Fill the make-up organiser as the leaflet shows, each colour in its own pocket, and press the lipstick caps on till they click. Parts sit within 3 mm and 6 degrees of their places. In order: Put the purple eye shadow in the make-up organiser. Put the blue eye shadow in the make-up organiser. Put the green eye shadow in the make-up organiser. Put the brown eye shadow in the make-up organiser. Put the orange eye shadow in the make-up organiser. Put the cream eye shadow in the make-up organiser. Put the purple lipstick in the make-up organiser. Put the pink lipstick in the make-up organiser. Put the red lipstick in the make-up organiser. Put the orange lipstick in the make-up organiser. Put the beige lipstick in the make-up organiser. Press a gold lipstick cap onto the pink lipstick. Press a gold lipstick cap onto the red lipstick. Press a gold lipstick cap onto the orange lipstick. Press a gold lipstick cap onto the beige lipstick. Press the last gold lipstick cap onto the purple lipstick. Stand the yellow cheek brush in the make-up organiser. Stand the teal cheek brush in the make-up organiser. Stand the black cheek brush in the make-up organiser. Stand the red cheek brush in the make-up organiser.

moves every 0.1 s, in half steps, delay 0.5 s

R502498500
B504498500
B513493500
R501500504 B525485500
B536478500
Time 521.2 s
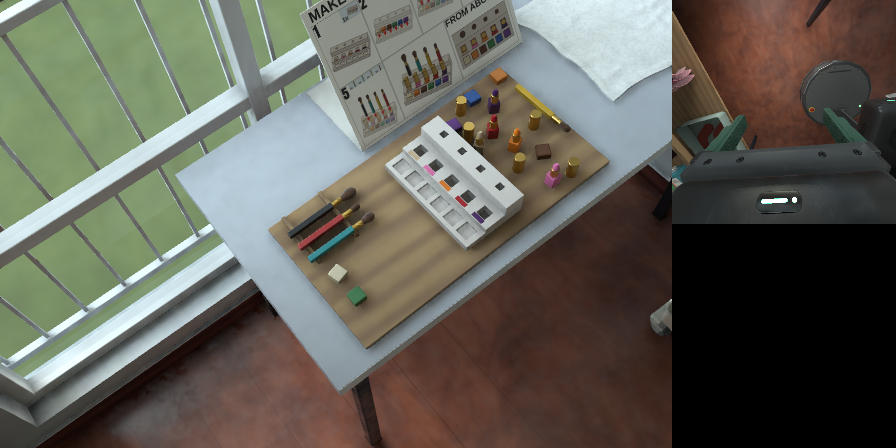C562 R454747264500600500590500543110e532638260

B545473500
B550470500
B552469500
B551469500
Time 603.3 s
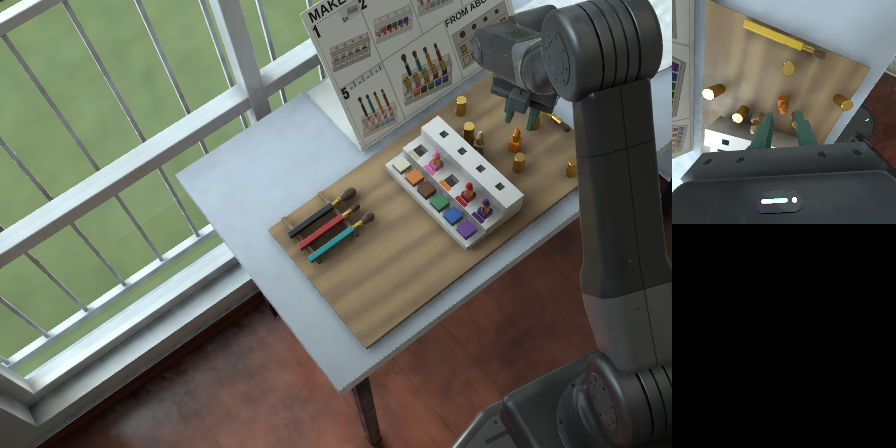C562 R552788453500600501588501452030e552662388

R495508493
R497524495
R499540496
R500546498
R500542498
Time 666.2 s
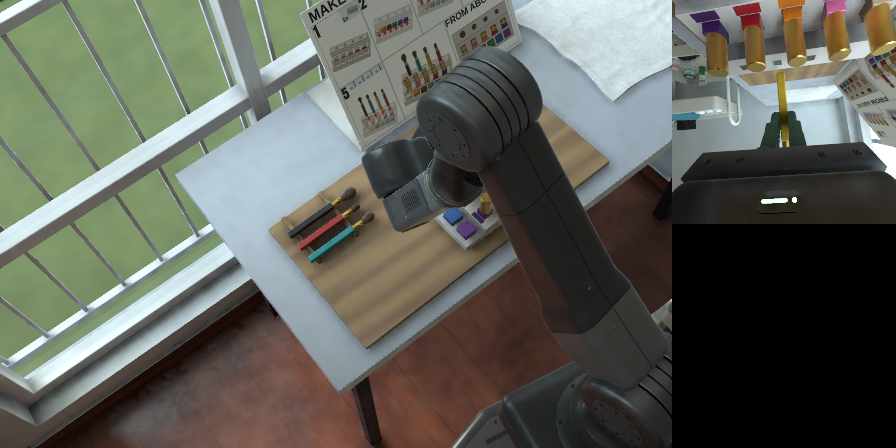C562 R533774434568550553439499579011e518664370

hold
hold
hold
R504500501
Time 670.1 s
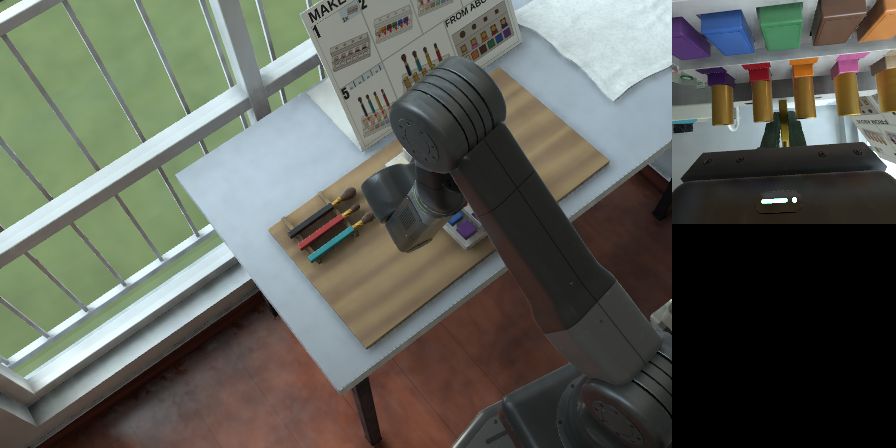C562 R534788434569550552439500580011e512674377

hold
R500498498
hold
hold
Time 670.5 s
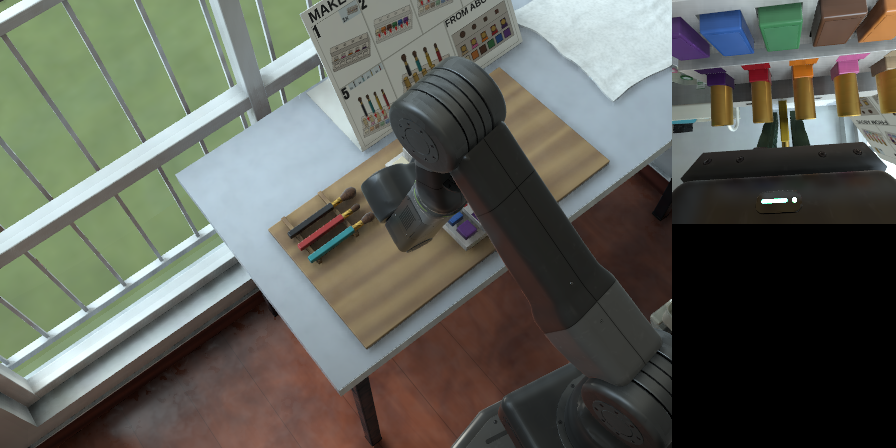C562 R534789434569550552440500580017e512675378

hold
R488488488
R473476478497500504505
R456462472487500518500
R443458474473500535500
R435468475463500545500
R433486476461500551500
R433498476460500555500
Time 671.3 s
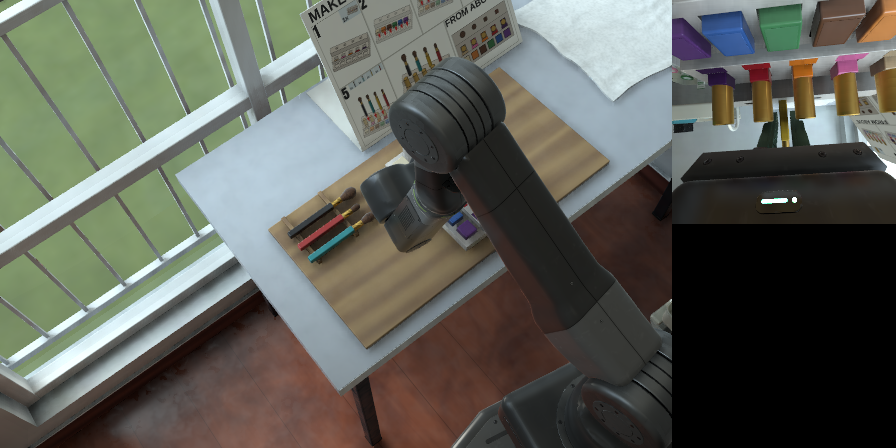C562 R532787433569550552439500580017e511672374

R433502476458502555500
R433504476458502555500
R431506476458500555500
R431512474458500555500
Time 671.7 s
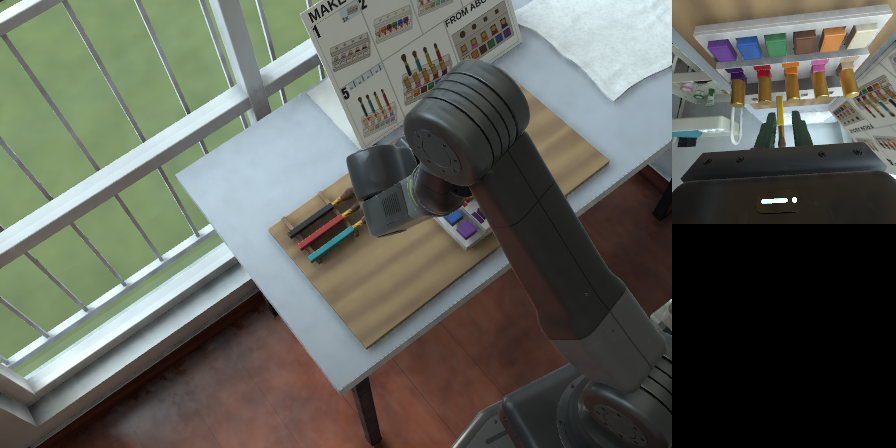C562 R519780427552575539439501580022e519659363

R431516474458500555500
R429522472458500555500
R427526472458500555500
R428540470459500551500
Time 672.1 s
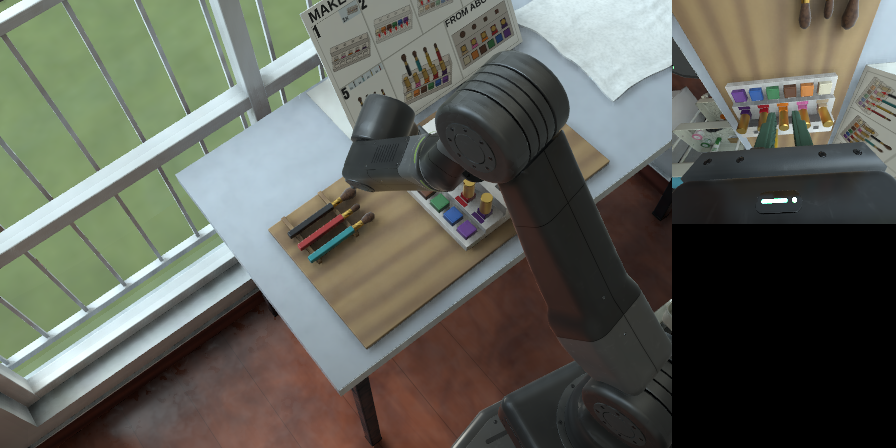C562 R504781422517598513440500580022e525655363

R432552468463500545500
R449556473475500531500
R469550477486500516500
R484536484493500507500
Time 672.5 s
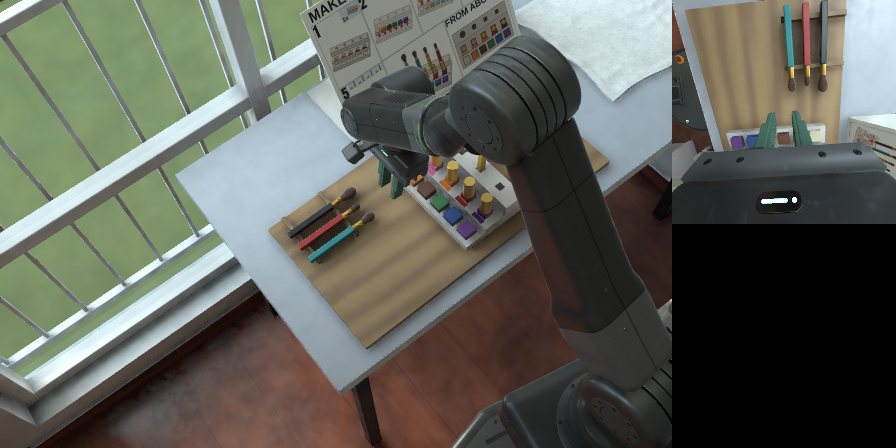C562 R488785417477596484440499580022e527659372

R491522489
R497510494
R499504494
hold
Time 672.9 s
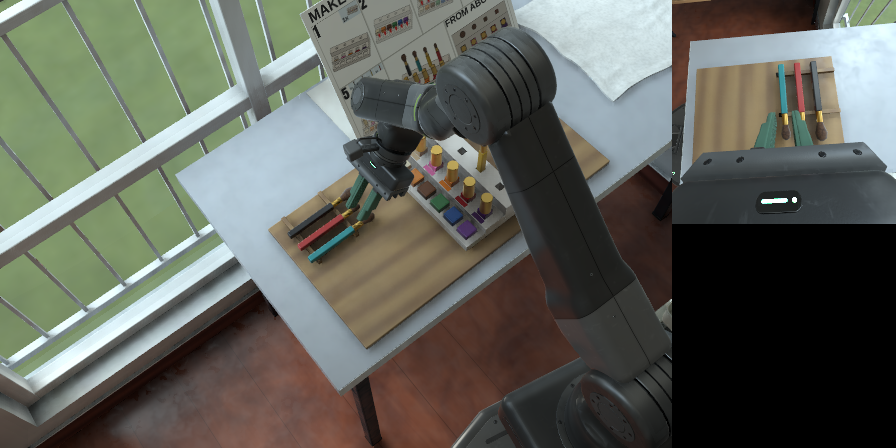C562 R475795412453581465440500580022e523671384

R500500498
hold
hold
R499508496
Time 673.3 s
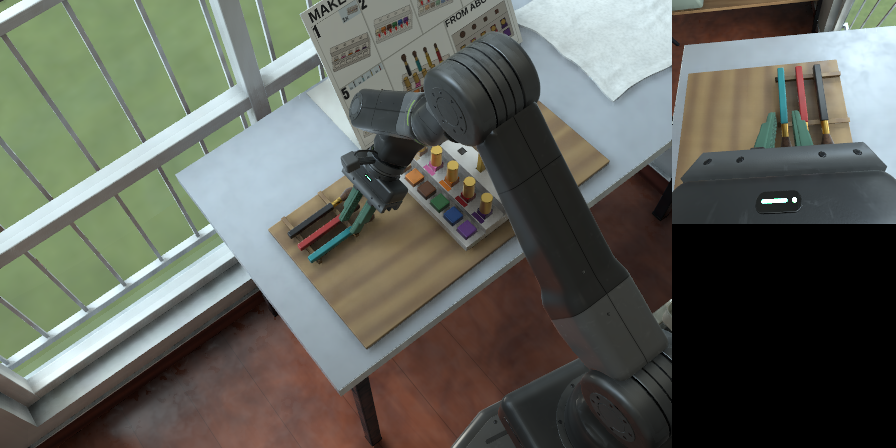C562 R473800410451579463440500580022e521674385

R495516491
R491516491
R491512491
R495508493
R499504496
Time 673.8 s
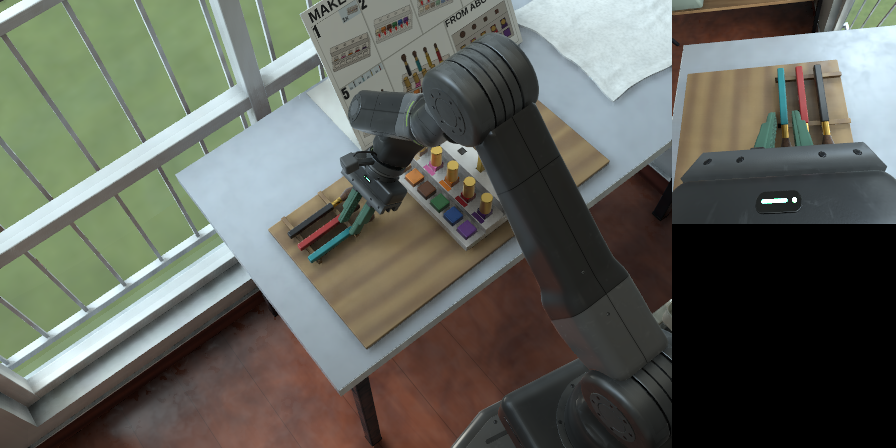C562 R473800410451579463440500580022e521674385

R500502498
R500500500500500500478
hold
hold
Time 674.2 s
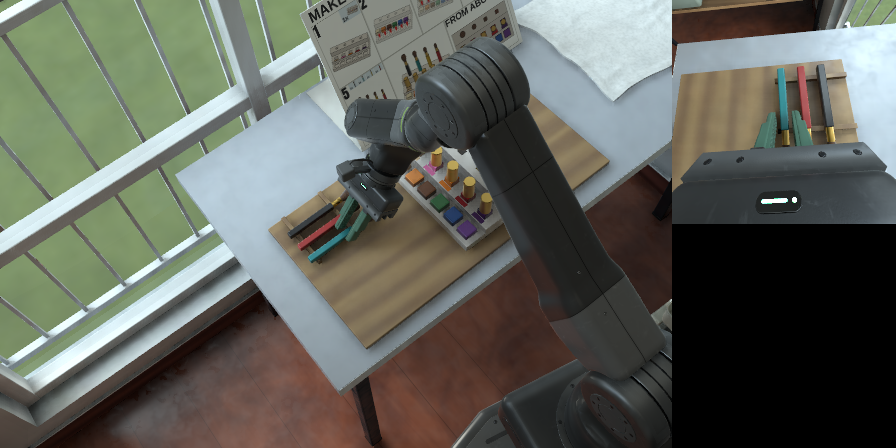C562 R471804408451579463440500580022e519676385

hold
hold
hold
R502498498
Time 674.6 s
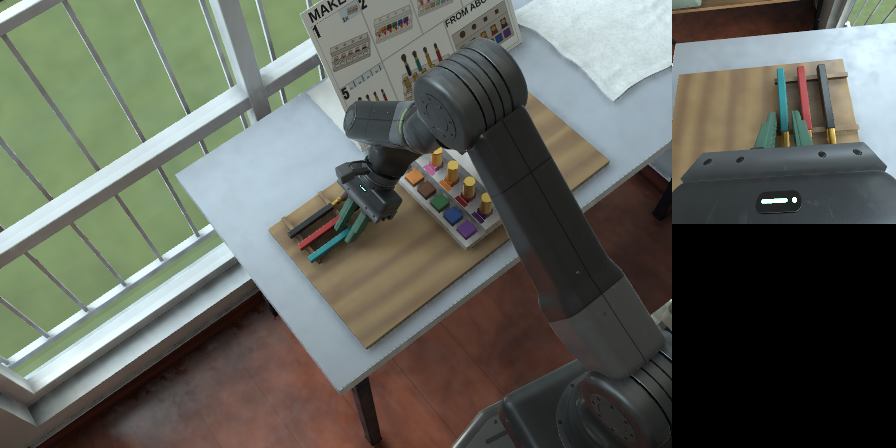C562 R470804408451579463440500580022e519677386

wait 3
R502482498
R502460500502500498500
R508434503505500495500
R515416508507500491500
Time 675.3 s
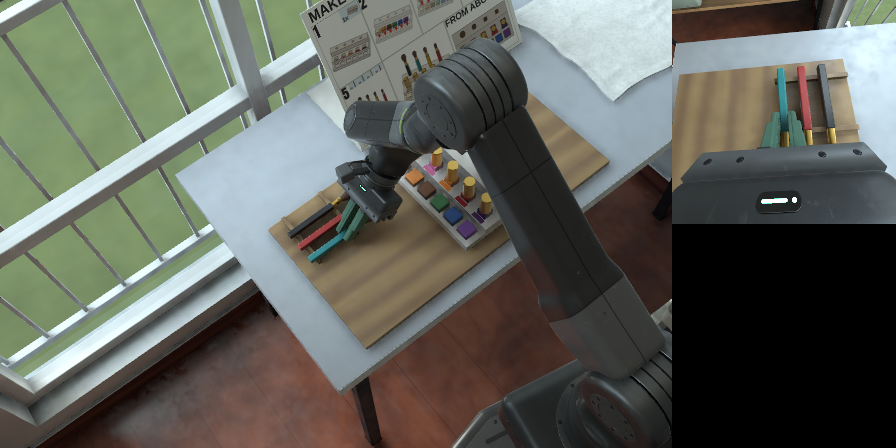C562 R471804408451579463440500580011e519676386

R530406518515500482500
R545406526522500471500
R559416537530500462500
R571430544535500454500
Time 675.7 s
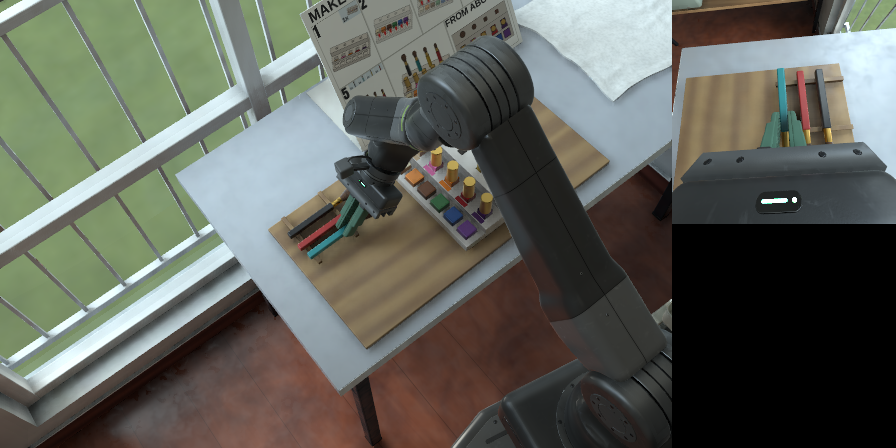C562 R471797408453581464440500580011e521671382

R576446547537500451500
R576456549539500449500
R576466549539500449500
R578472551539500449500
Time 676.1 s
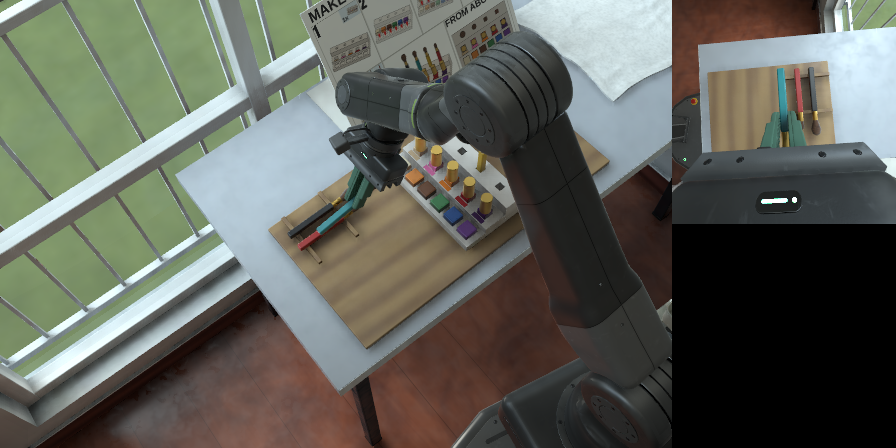C562 R480777414469593477440500580011e528656368

R578480549539498449500
R578484549539498449500
R576490547539500451500
R574496547539500451500
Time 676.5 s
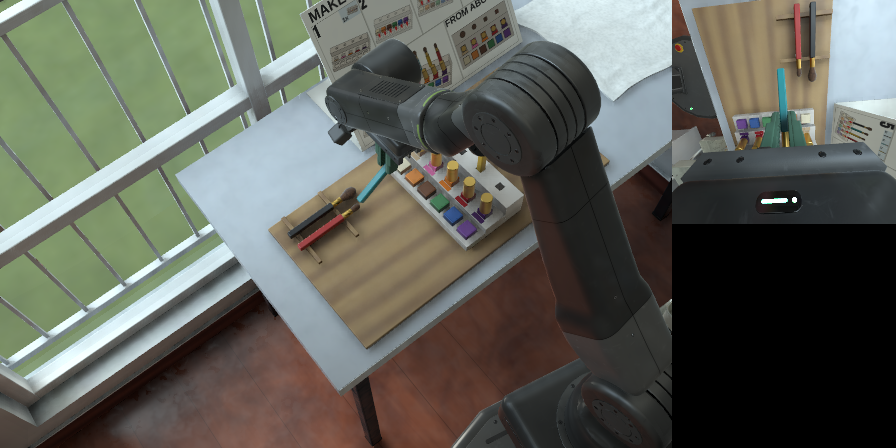C562 R496767424505600504440500580011e530651360

R572506546537500451500
R565520541535498454500
R545534526522498471500
R523542511512500486500
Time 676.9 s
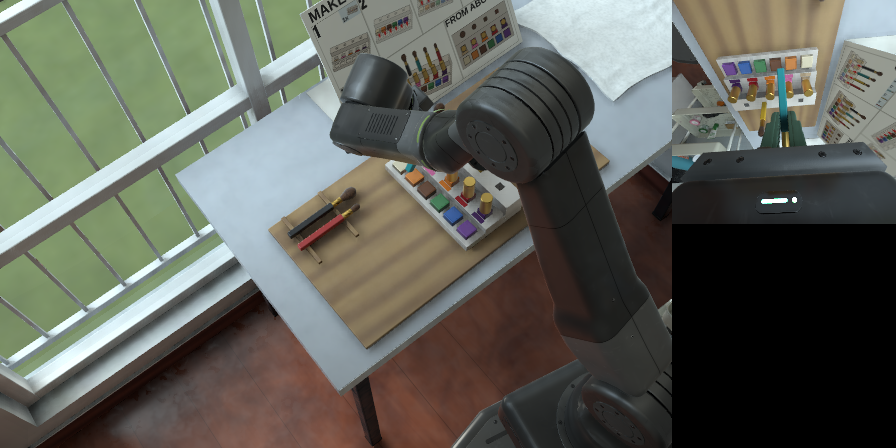C562 R512764435539587530439500580011e527652360

R508534501
R502524498
R502512498
R502506498
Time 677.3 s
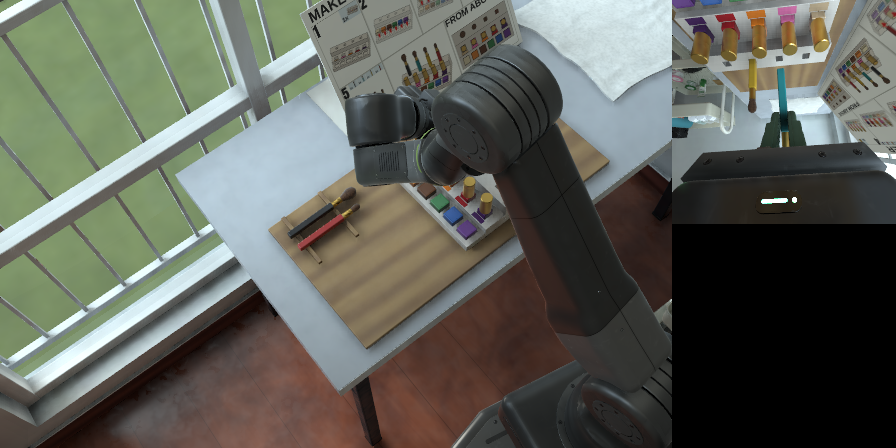C562 R525768443562563548439500579011e522660368

R502502498
hold
hold
hold
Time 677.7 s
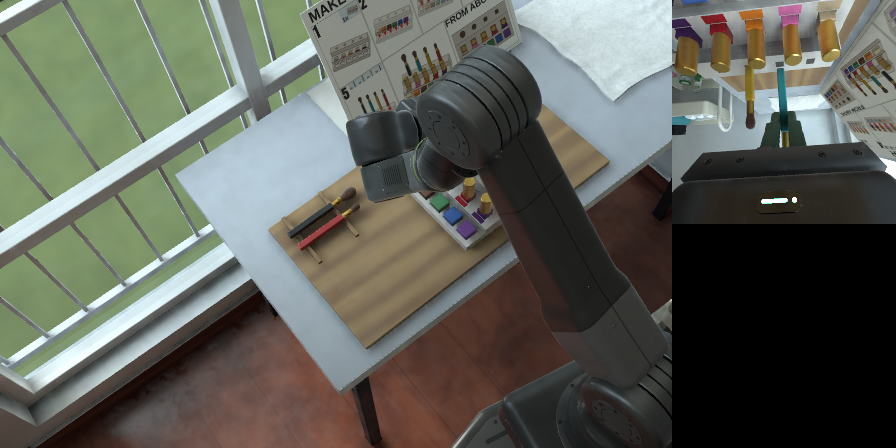C562 R525773444563560549439500579011e519664372

R500500500
R500504498498500502500
R502506498
R502508498
R502510498
R500510498
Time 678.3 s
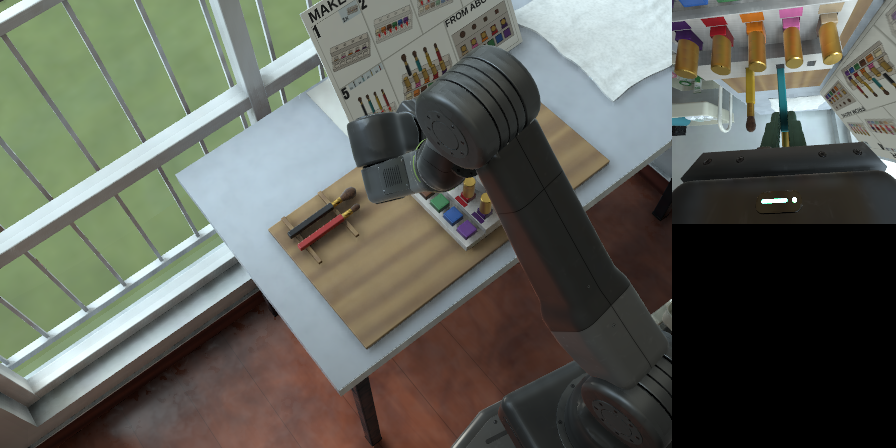C562 R526774444563560549439500579011e519664372

R500510500
R500510500
R502510498
R502510498
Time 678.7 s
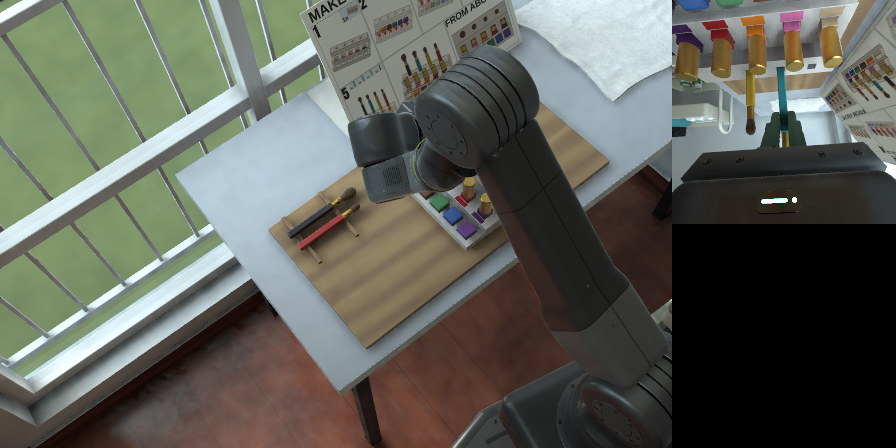C562 R526775443563561548439500579011e518665373

R502510498
R502510500
R502510500
R500510498
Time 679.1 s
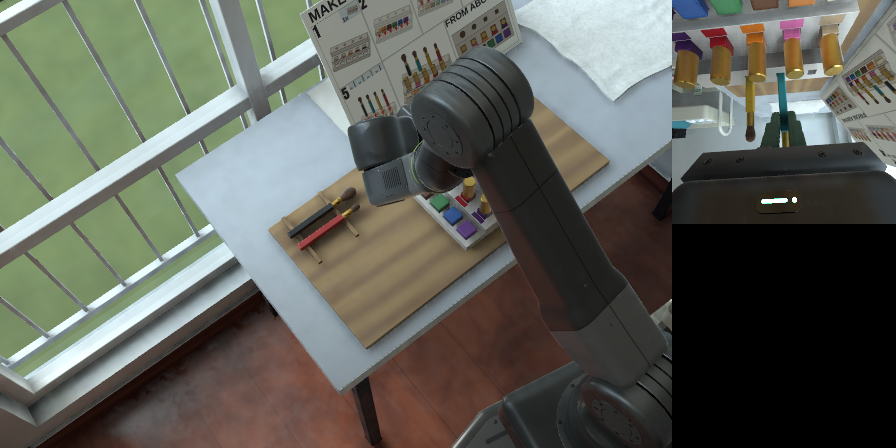C562 R525778444563561548439500579011e517667374

R500510498
R502510498
R502510498
R502510498
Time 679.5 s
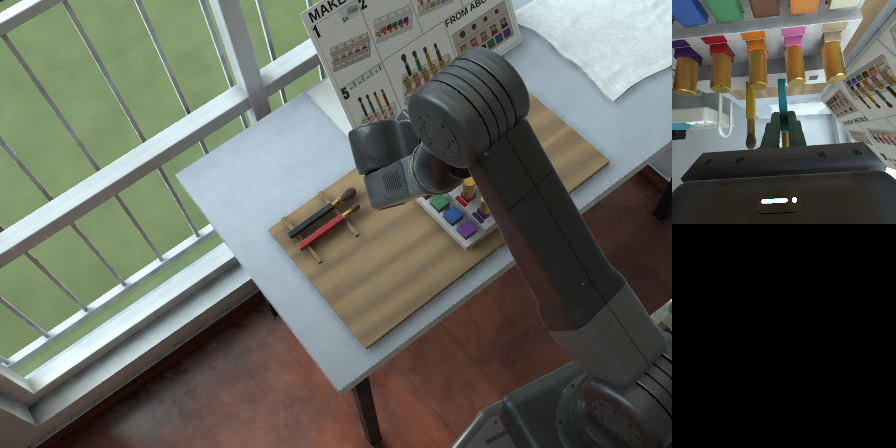C562 R526780444563561548439500579011e517668375

R500510498
R500510500
R500508500
hold
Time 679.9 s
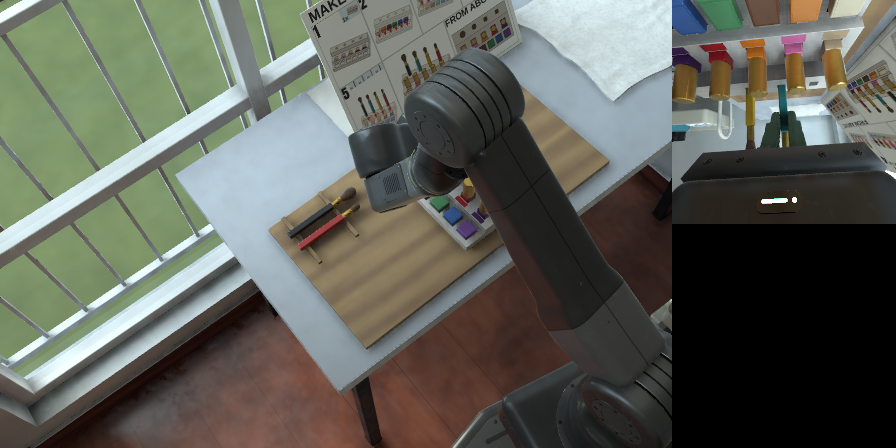C562 R526783444563561548439500579011e516670376

R502500498
hold
hold
R502500498500500500510
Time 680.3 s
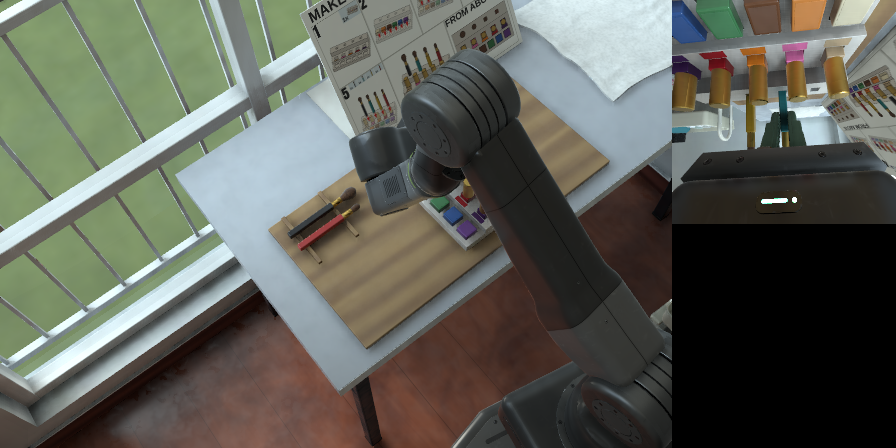C562 R525785444563561548439500579011e515671377

R502500498500500500506
hold
hold
hold
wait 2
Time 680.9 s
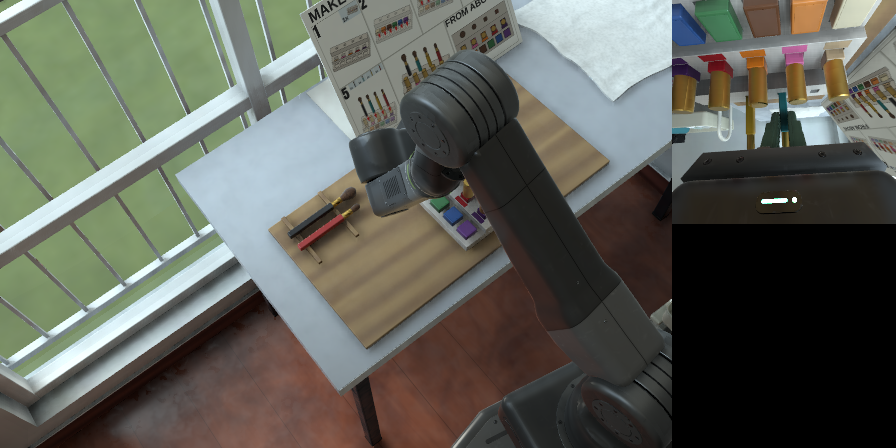C562 R525785443563561548439500579019e515671377

hold
hold
R500496498
R491488491
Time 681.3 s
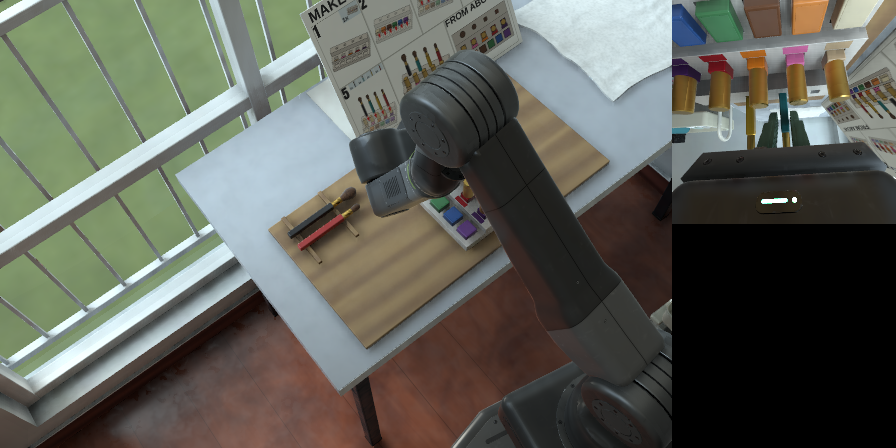C562 R526786443563561548439500579017e515672377

R478480483497500504500
R457484478485500518500
R441492478473500535505
R434502479466500544500
R434508483463500547500
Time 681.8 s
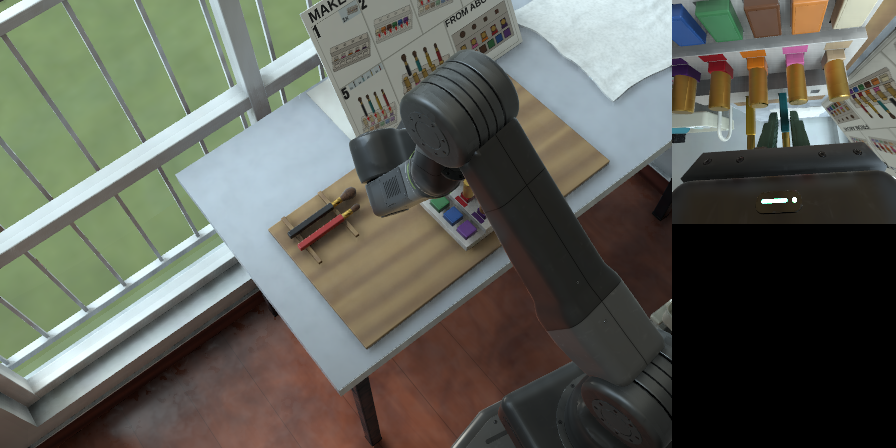C562 R525785443563561548439500579017e515671376

R432510482463500549500
R430510482463502549500
R430510480463502549500
R430512480463500551500
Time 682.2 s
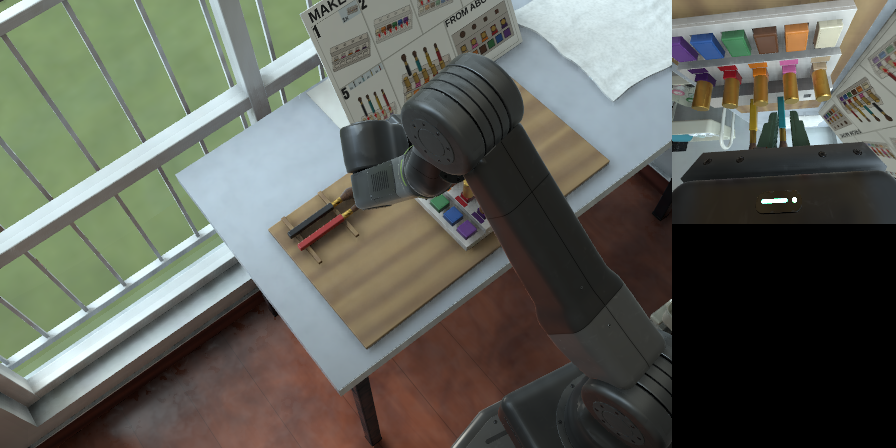C562 R515783439551577539439500579017e517665370

R430512478463500551500
R428514478461500549500
R427516476461500549500
R425520475461500549500
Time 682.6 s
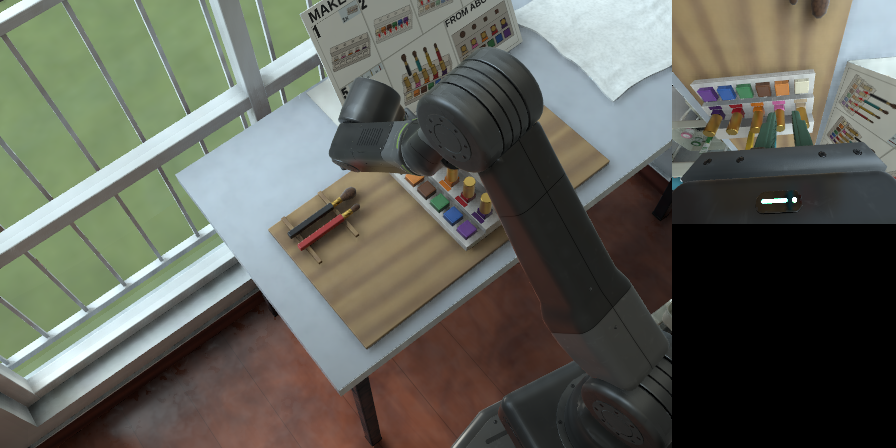C562 R500785435520597515439500580022e520663371

R423526473463500547500
R426534469468500542500
R443534472478502529500
R465532477486502516500
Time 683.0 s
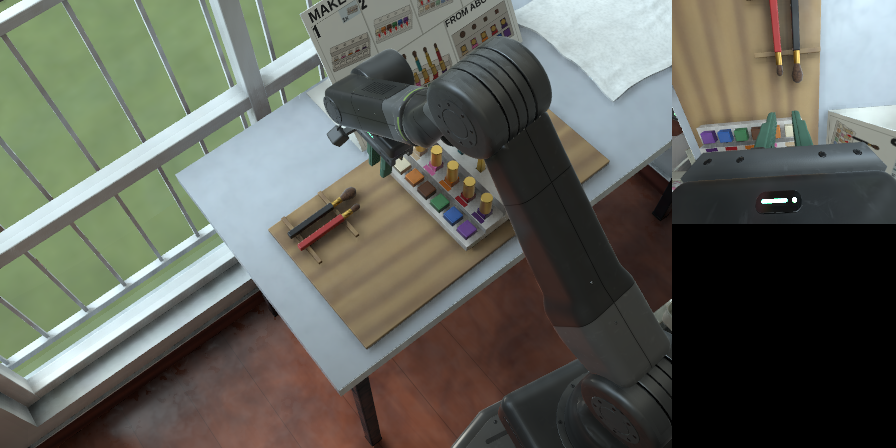C562 R484788431484598488439499580022e522667378

R480526483
R490518488
R495510491
hold
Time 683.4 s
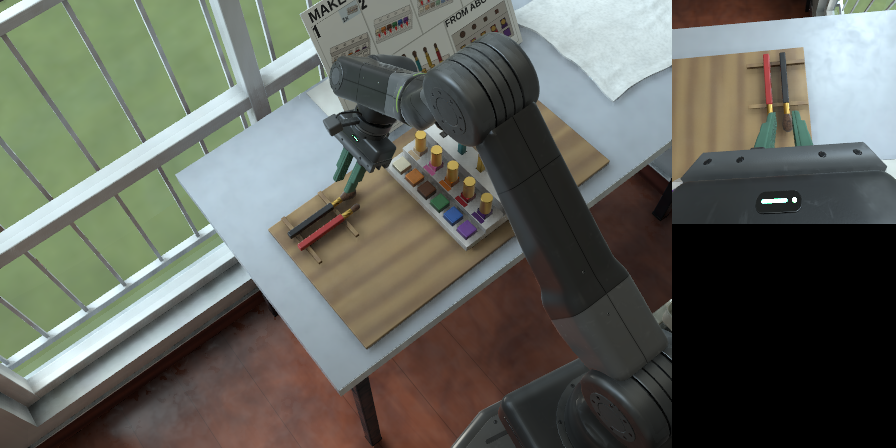C562 R468794426455583467440499580022e520678388

R500502498
hold
hold
hold
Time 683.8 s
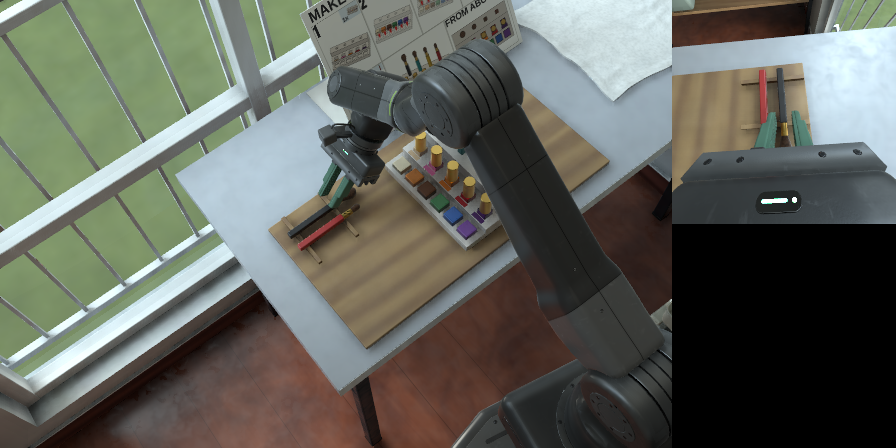C562 R463799423451579464440500580022e518681389

R501506496500498500500
R497514494
R493516491
R493512493
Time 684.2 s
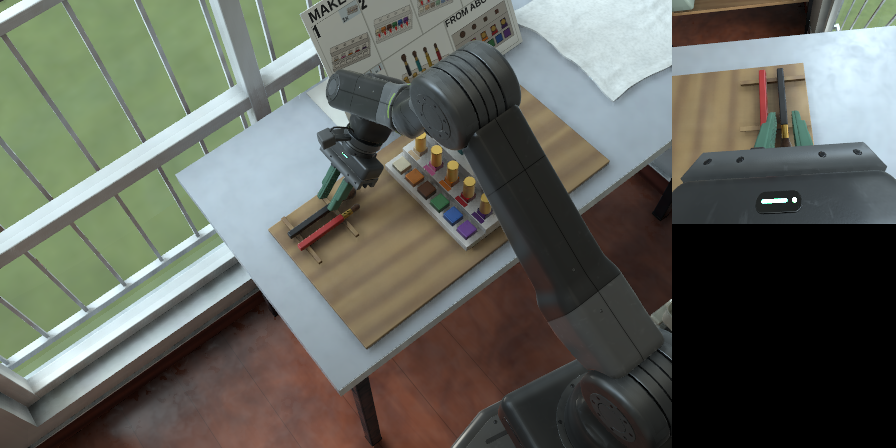C562 R463800423451579463440500580022e518681389

R497506494
R499504496
hold
hold
R500498500500500500478
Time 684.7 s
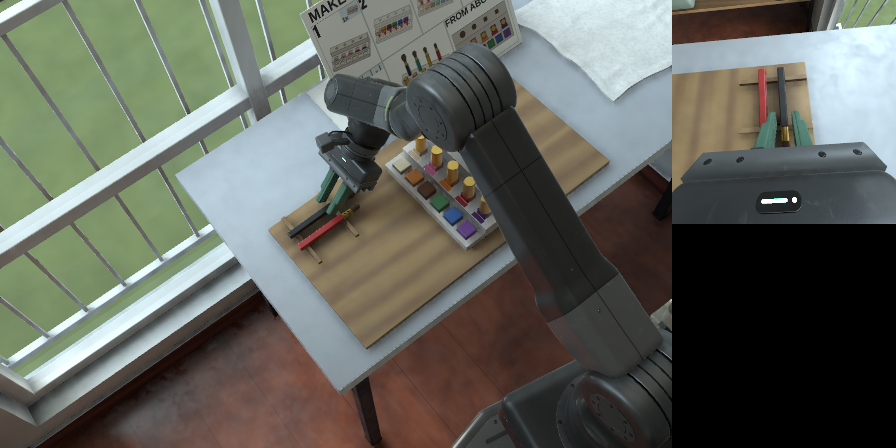C562 R462803422451579463439500580022e516683389

hold
hold
R502498498
hold
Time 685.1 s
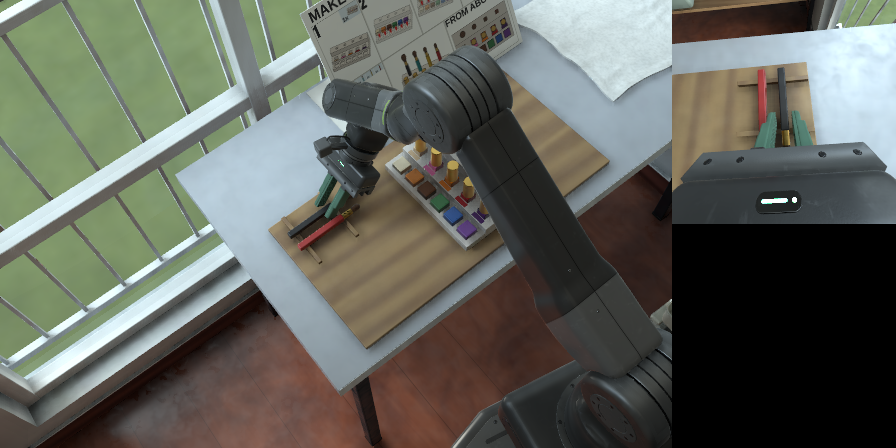C562 R461804421451579463440500580022e516684389

hold
hold
hold
R502480498
